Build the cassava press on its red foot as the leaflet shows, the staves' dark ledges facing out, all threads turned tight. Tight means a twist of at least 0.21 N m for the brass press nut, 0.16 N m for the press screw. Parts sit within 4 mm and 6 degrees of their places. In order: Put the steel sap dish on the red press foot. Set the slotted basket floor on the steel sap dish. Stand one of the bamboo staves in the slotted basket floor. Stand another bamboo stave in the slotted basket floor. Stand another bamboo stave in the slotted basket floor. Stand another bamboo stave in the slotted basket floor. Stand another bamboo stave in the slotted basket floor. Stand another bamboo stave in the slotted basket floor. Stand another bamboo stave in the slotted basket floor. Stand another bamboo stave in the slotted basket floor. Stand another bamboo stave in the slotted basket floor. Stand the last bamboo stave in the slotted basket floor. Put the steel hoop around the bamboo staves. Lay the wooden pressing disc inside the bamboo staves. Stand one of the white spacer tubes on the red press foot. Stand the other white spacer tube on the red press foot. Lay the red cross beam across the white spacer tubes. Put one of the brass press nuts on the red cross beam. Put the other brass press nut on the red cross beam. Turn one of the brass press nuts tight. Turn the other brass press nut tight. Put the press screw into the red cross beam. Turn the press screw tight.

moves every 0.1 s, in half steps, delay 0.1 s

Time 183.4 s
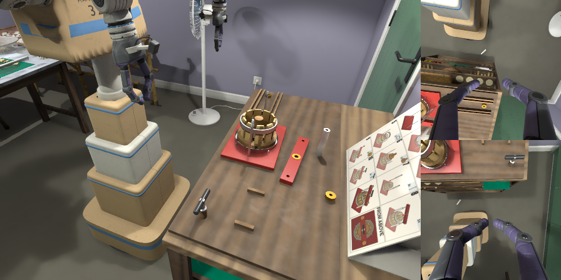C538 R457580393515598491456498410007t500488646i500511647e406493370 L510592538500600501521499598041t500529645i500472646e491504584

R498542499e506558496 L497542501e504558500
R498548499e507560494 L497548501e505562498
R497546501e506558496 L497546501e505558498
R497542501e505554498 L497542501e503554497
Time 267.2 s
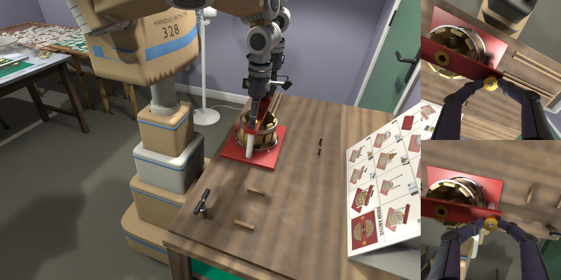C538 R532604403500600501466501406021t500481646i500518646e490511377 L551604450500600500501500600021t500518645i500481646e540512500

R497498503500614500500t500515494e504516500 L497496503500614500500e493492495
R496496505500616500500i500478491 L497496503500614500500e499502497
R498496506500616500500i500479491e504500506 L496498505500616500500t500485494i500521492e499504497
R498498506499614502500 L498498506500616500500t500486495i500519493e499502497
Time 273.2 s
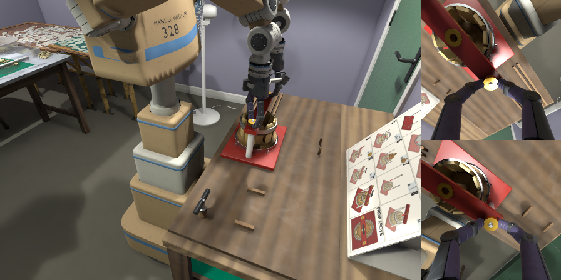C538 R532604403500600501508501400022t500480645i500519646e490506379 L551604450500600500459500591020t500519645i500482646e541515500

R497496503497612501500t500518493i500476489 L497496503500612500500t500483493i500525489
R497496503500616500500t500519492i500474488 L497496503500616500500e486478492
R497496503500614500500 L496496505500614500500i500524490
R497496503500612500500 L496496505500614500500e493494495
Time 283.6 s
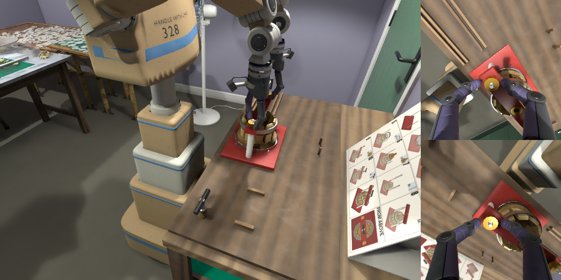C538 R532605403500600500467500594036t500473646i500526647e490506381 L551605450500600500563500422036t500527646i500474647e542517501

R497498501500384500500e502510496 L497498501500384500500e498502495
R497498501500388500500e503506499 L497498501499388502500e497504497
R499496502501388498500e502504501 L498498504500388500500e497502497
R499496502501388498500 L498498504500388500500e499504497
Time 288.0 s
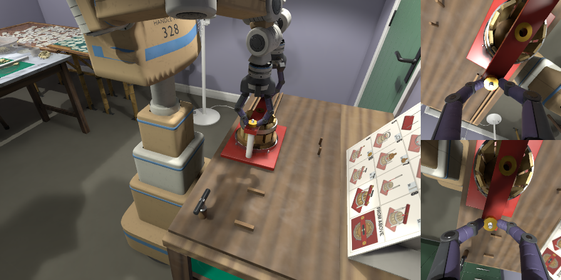C538 R532605403500600500598501478021t500480646i500517646e491517375 L551605450500600500401500488022t500520646i500482646e537508498

R499498502500502500500t500496500i500504500 Lt500504500i500496500
Rt500495499i500506499 Lt500506500i500493500
Rt500495500i500507500 Li500493500
Rt500497500 Lt500502500i500496500
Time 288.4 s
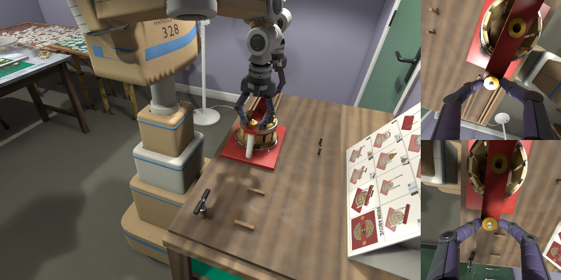C538 R533605403500600500596500472029t500476646i500521646e491517375 L552605450500600500400500494030t500525646i500478647e537507498

Rt500499500
hold
R497496503
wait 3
R497498503500452500500 L497498503500452500500
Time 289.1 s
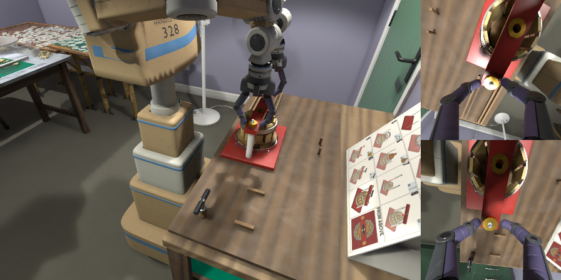C538 R532605403500600500596500472036t500473646i500526646e491517375 L552605450500600500400500494036t500527646i500474647e537507498

R498498504500404500500 L497498503500404500500
R498496504501386498500e502482512 L498498504498386499500
R498496504501386498500 L498498504500386500500
R497496503500388500500 L497498503500388500500
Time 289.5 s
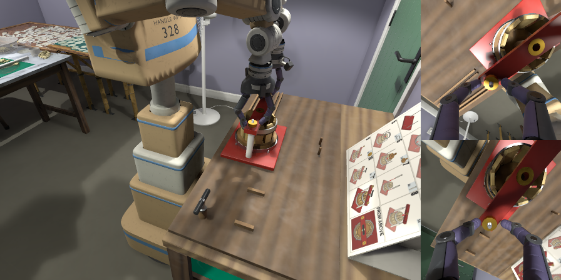C538 R533605404500600500596500529036t500473646i500526646e491514376 L551605450500600500420500440036t500527646i500474647e539511500

R497498501500386500500e502478516 L497498503500386500500
R497498501500386500500 L498498504500388500500
R497496503500384500500 L498498504500386500500e502514496
R497496503500386500500 L497498503500384500500
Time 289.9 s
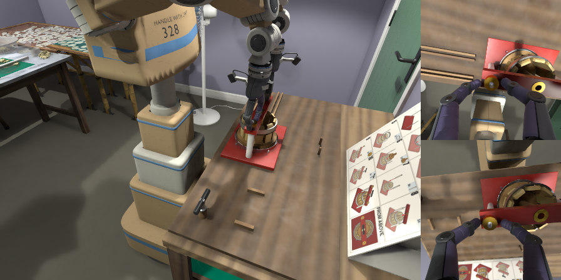C538 R532605404500600500540500591036t500473646i500526646e491509379 L551605450500600500492500400036t500527646i500474647e542516501

R497496501501386498500 L497496503500386500500e497506492
R497498501501386498500e501494507 L497498503500386500500e496500494
R497498501500384500500e504504502 L497498501500384500500e495500496
R497498503500388500500 L497496501500388500500e498506495
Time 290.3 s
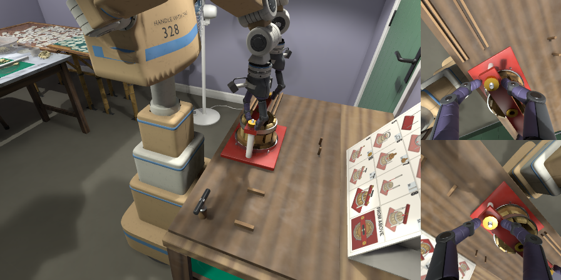C538 R532605404500600500456500590036t500473646i500526646e490506380 L551605450500600500572500430036t500527646i500474647e542517501

R497496501501388498500e502504501 L497496503500388500500e498504495
R497496501501384498500e503506499 L497498503500384500500e497500497
R497498501500384500500e504504502 L499498502500384500500e495502496
R499498502498388499500e503504503 L499496502500388500500e498504495
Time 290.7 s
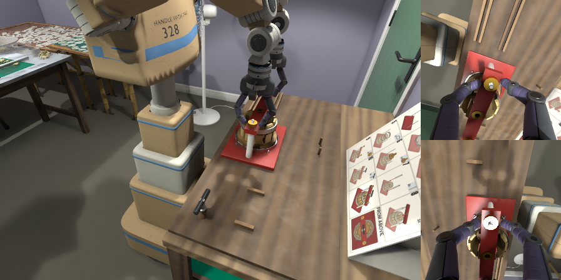C538 R532605403500600501403499524036t500473646i500526646e490506380 L551605450500600500600500510036t500527646i500474647e542517500

R499498502501388498500 L498498504500386500500e499504497
R497496503501388498500e502502501 L497498503500388500500e499502497
R497496501498388499500e503510497 L497498503499388502500e499504497
R497498501500384500500 L498498504499384502500e499502497
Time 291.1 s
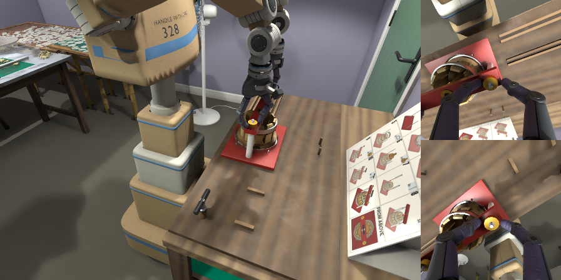C538 R532605404500600501418500443036t500473646i500526646e490506380 L551605450500600500558500582036t500527646i500474647e542517500

R499498502500386500500e503504503 L498498504500388500500e499502497
R499496502501386498500 L498496504500386500500e497500497
R497498501501388498500t500505500i500495500e502504501 L497498503500388500500t500494500i500506500e499504497
R497496503500388500500t500503500i500497500 L497498503500388500500t500497500i500504499e501508498
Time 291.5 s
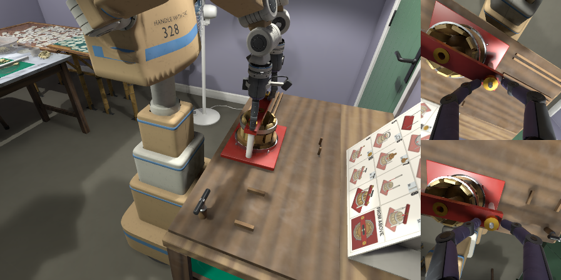C538 R532605403500600500492500400036t500473646i500526646e490506381 L551605450500600500474500597036t500527646i500474647e542517500

R499498502500396500500t500511497i500484495 L499498502500396500500t500489497i500517495
R499498502500434500500t500504500i500496500 L498498504500434500500t500495500i500505500
R498496504500476500500t500503501i500497501 L498496504498474499500i500498501
R497496503500494500500t500504499i500493498 Lt500494498i500510497
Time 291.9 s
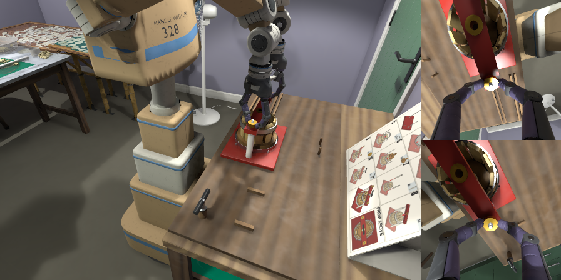C538 R532605403500600500557500418023t500480645i500519645e490504382 L551605449500600500419500559023t500521645i500481645e542519500

Rt500515494i500476490 Lt500483493i500526488
Rt500524488i500463479 Lt500474486i500539478
Rt500524488i500463479 Li500537479
Rt500526487i500462478 Lt500473487i500537479
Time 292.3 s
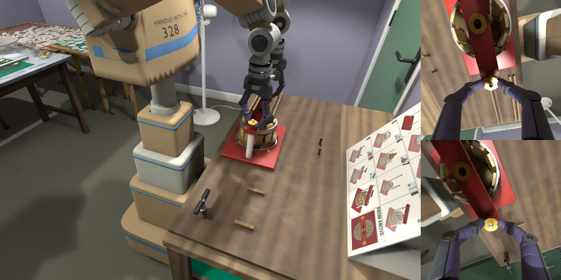C538 R532605403499600500561501421020t500482645i500518645e490504382 L551605450500600500416500554020t500519645i500482645e543519501

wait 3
L497494503
hold
hold
R497496501500542500500 L497496501500542500500
R497496501500584500500 L497496501500586500500e489480491
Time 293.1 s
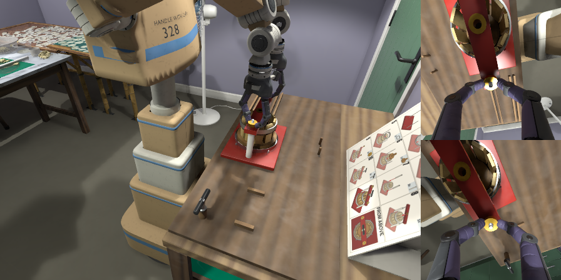C538 R532605403499600500561501421019t500482645i500518645e490504382 L551605450500600499416500554019t500518645i500482645e543519501

R497496503500598500500 L497494503501598498500
R497496503500600500500 L495494502500600500500
R497496503500600500500 L495496502500600500500
R497496503500600500500 L497494503500600500500
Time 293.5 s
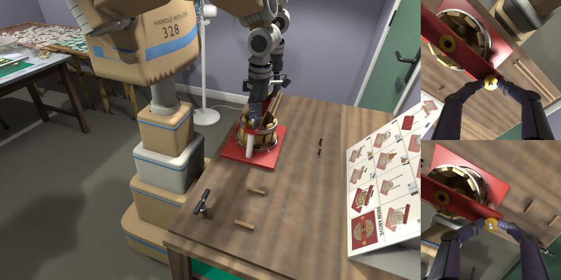C538 R532605403500600501496501400019t500482645i500518645e490508379 L551605450500600500470500595019t500518645i500482645e541515500

R496496505499602502500 L495494502500602500500e484478491
R496496505499602502500 L495496502500604500500
R496496505498600499500 L496494505500600500500e493492495
R496496505500602500500 L496494505500602500500e499502497
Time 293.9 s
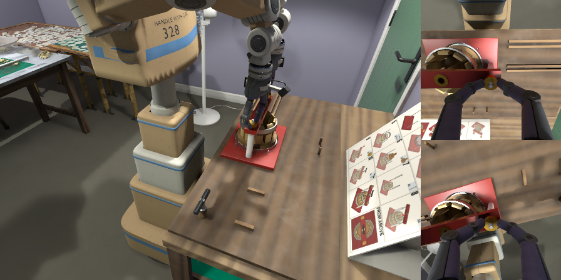C538 R532605403500600501428500430019t500482645i500518645e490512377 L551605449500600500544500590019t500518645i500483645e538510499

R497496507500602500500 L496496505500602500500e499504497
R497496507499602502500e506504507 L496494505500600500500e499502497
R497494507499600502500e506500507 L496494505500600500500e499502497
R499494508500598500500e504500506 L496496505500600500500e499504497
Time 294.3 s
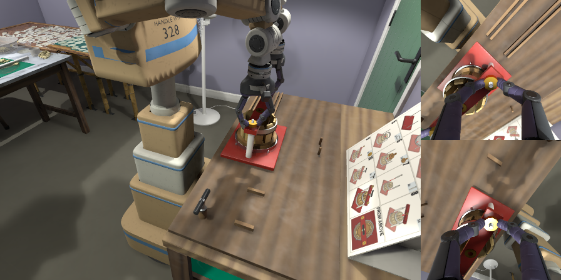C538 R532605403500600500400500502019t500482645i500518645e490515375 L551605449500600500594500533019t500518645i500483645e538510499

R499496508500598500500e502502505 L496494505500598500500e499504497
R499494508500598500500e503496508 L498494506500596500500
R499494508500576500500e503498508 L498494506500576500500e501506498
R501496507500550500500e503502503 L498494506498552499500
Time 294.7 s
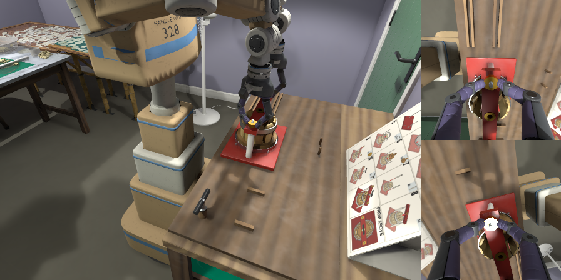C538 R532605403500600500428500569019t500482645i500518645e490514376 L551605449500600500591500460019t500519645i500483645e538509499

R501496507500542500500 L498494506500542500500
R501494507500540500500 L498494506501538498500e498504495
R501494507501540498500e502498505 L498494506500538500500
R501494507501538498500 L498494506500538500500
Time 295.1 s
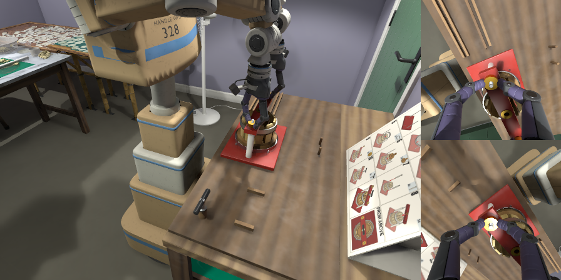C538 R532605403499600500457500590019t500482645i500518645e491515376 L551605449500600500571500430019t500519645i500483645e538510499

R501494507500538500500 L498494506500540500500
R501496507500538500500 L498494506500538500500e501506498
R501494507500540500500 L498494506500540500500
R501494507501540498500e503502503 L500494506500538500500
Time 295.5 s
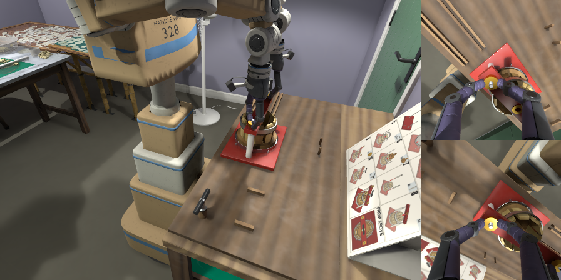C538 R532605403499600500485500599019t500482645i500518645e491515376 L551605449500600500547500412019t500519645i500483645e538509499

R501496507501538498500e501490507 L498494506500538500500e501504498
R502496505500540500500 L498494506500540500500
R502494505500540500500 L500494506500538500500
R500494504501538498500 L498494504500536500500e498500499
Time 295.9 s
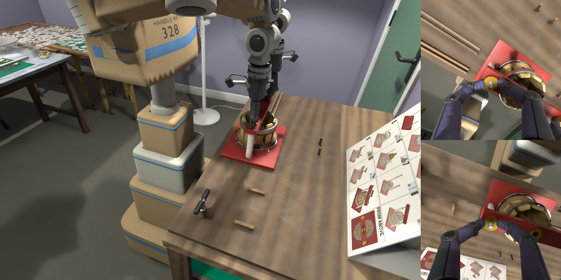C538 R532605403499600500515500599019t500482645i500517645e491515376 L551605450500600500518500402019t500519645i500483645e538509499

R500496506501528498500 L498494504500528500500
R500496506500518500500 L498494504500518500500e503508499
R500494504500514500500 L498494506498514499500
R500496504500514500500 L500494506498512499500
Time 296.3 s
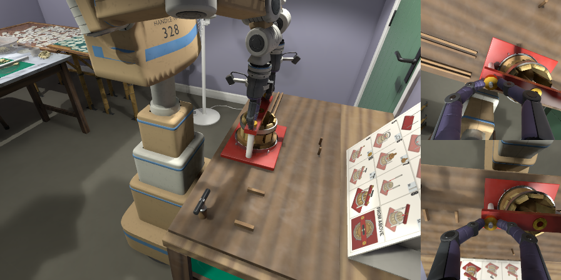C538 R532605403500600500537500593019t500482645i500517645e491516375 L551605450500600500496500400019t500518645i500483646e538509499

R500496506500514500500e503496508 L498494504500512500500
R500494506500514500500 L498494504500512500500
R500496506501514498500e501492507 L498494504500514500500
R498498504500496500500e503502503 L498498504500496500500
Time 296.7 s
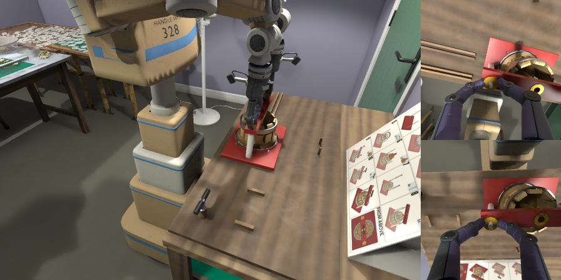C538 R532605403499600500546500589019t500482645i500517645e491515376 L551605450500600500487500401019t500519645i500483646e538509499

hold
hold
hold
hold
L498496504500518500500e501508498
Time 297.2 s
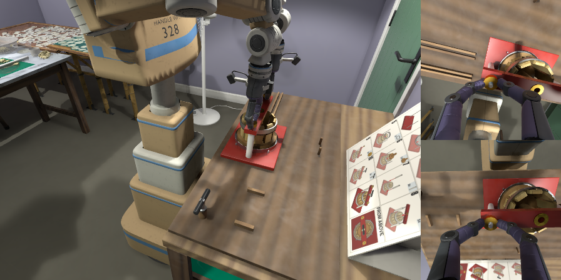C538 R532605403499600500544500590019t500482645i500517645e491515376 L551605450500600500489500401019t500518645i500483645e538509499

L498494504500536500500
L498494504500540500500
L498496504498540499500e501502498
L498496504498542499500e504508500
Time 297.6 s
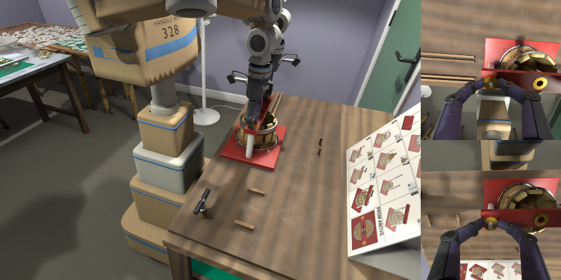C538 R532605403499600500544500590019t500482645i500517645e491515376 L551605450500600500469500405019t500518645i500483646e538509499

L500494504500542500500
L498494504500540500500
L498496504500538500500e501506498
L498496504500530500500
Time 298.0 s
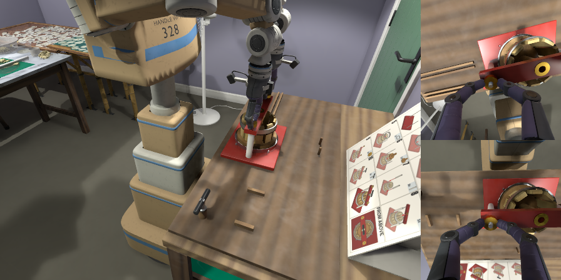C538 R532605403499600500544500590019t500482645i500517645e491515376 L551605450500600500441500419020t500519645i500483646e538509499

L498494504498520499500
L498494504498516499500
R498496504500500500500 L498498504500500500500
hold
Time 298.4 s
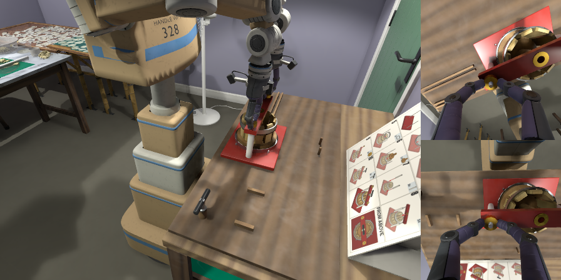C538 R532605403499600500544500590019t500482645i500517645e491515376 L551605450500600500428500430020t500519645i500483646e539510499

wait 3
Lt500475488i500534482
Lt500488496i500517494
Lt500501500i500500501
Lt500503500i500498500
Lt500504500i500496500
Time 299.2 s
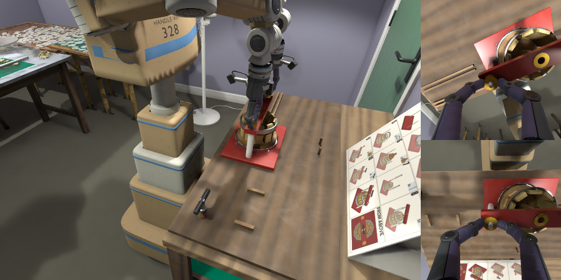C538 R532605403499600500543500590019t500482645i500517645e491515376 L551605450500600500431500428021t500520646i500482646e539510499

Lt500506500i500493500
Lt500507500i500492500
Lt500504500i500495500
Rt500524489i500466481
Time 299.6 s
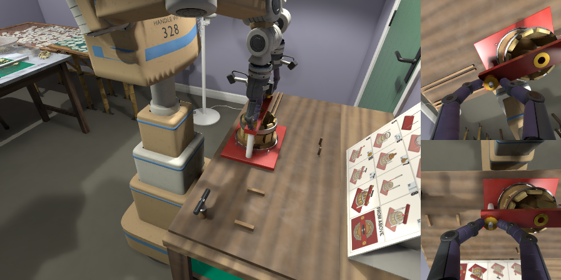C538 R532605403499600500543500590019t500482645i500517645e491515376 L551605450500600500430500428034t500526646i500476646e539510499

Rt500511496i500483494
Rt500499500i500500501 L498496504
R498486504t500497500i500502500 L498484504
R497468503t500501500i500500499e496472509 L498466504
R493456497t500500499i500501499e491460507 L500434511500496500500
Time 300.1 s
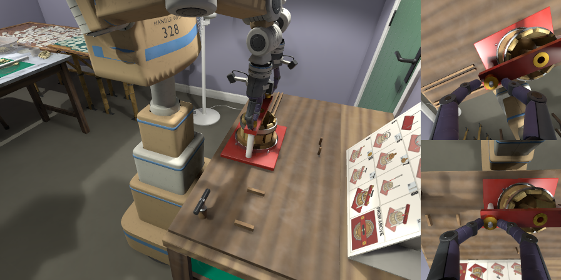C538 R532604403499600501544500590024t500479646i500519646e491515376 L551604450500600500430500428038t500528646i500474646e538509499

R487452488t500498500i500503500 L502402522500494500500
R481464477t500484500i500517501 L508402549500492500500
R476480469t500492501i500508501 L516420582500490500500
R471494460500498500500t500487501i500515501 L525452608502490501500
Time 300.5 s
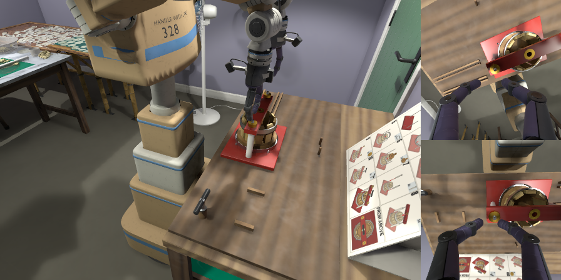C538 R530596400499600500544500590030t500476645i500522645e487507374 L552587455501600499433500426038t500528646i500474646e537497507

R467504454t500498501i500504501 L529484620501490503500
R464510451498498499500t500489500i500512500 L529506624501492503500
R460514449t500498500i500503500 L528516626502492501500
R459518446t500490500i500510500 L527518624502492501500
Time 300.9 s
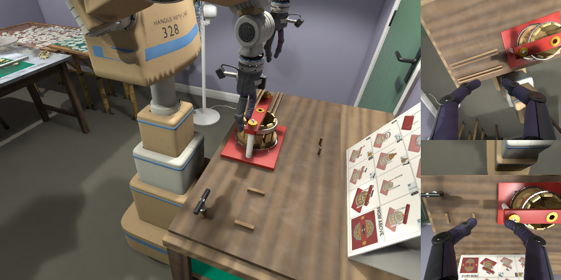C538 R523597390500600500543500590052t500465646i500534647e479508365 L559581479500600499438499421038t500528646i500474646e544492531

R458520444499498502500t500498500i500503500e464510466 L526518621502492501500
R459522442t500491500i500509500e464510468 L527518619502494501500e508528596
R459522442500498500500t500498500i500503500e460514466 L526520621503494499500
R460522445t500492500i500509500 L520516599503494499500
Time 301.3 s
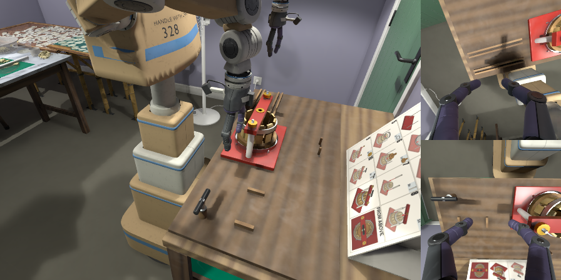C538 R516601379499600500541500591066t500458646i500541647e470510356 L564585503500600499442499418038t500528646i500474646e546496555

R459524442498498499500t500498500i500503500 L513510568502496501500
R458526439t500492500i500508500 L508504538
R459526442t500498500i500502500
R458526444500498500500t500494500i500506500
